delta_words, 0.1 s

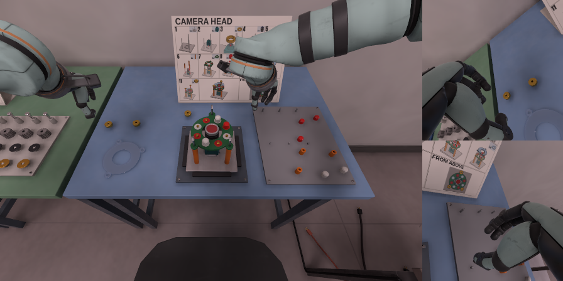R 142 355 379, 0 100 -2, 76 1 65, 30, tips 13 18 105, 20 60 105, 6 60 105. L -284 306 315, 1 100 0, 35 0 -94, 25, tips 13 -13 91, 13 -66 91, 5 -36 63. Base. Head 0 48. Camera 509, 0 82 58, 100 0 0

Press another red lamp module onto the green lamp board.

R right 49 down 2 away 9 ccw 7 open 1t500500500i500500500m500500500 L right 0 tipaway 0 open 1t500500500i500500500m500500500 B500500500 E500500
